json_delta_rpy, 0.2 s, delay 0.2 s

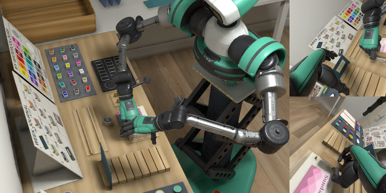R 456 -57 62, 3 3 -100, 32 95 4, 10, tips 18 30 106, 18 64 108, 6 44 65, -10 42 58, -22 41 52. L 539 90 206, 12 -19 -98, -56 80 -22, 96, tips 15 12 123, 21 -106 124, 4 -106 125, -13 -107 122, -28 -104 102. Base. Camera 1242 1022 1553, -44 -56 -70, -79 61 1

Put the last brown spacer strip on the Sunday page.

{"right": {"position": {"x": -3.9, "y": 1.7, "z": -2.8}, "grip": 0.00}}
